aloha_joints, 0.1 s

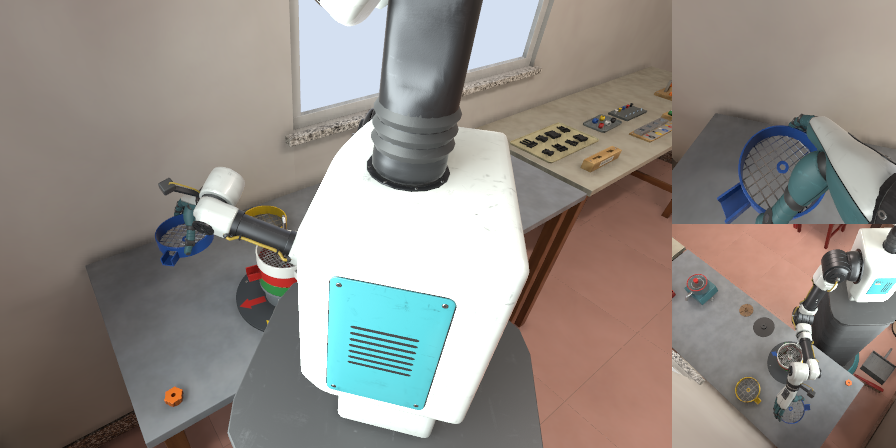R joints 4 18 106 -2 -70 66, 495 -354 134, 34 25 -91, 61 -80 0, 96, tips 16 -22 117, 21 119 116, 4 118 119, -12 115 117, -28 109 99. Torso joints 435. Base. Camera -16 307 790, 16 -76 -63, -97 -24 3
[0.067, 0.312, 1.844, -0.036, -1.219, 1.157, 1.00, 0.016, -0.022, 0.117, 0.021, 0.119, 0.116, 0.004, 0.118, 0.119, -0.012, 0.115, 0.117, -0.028, 0.109, 0.099, 0.435, 0.000, 0.000, 0.000]

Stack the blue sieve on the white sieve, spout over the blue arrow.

[0.039, 0.396, 1.916, 0.147, -1.210, 1.027, 1.00, 0.013, -0.016, 0.119, 0.021, 0.111, 0.119, 0.004, 0.109, 0.122, -0.011, 0.109, 0.119, -0.028, 0.109, 0.099, 0.435, 0.000, 0.000, 0.000]
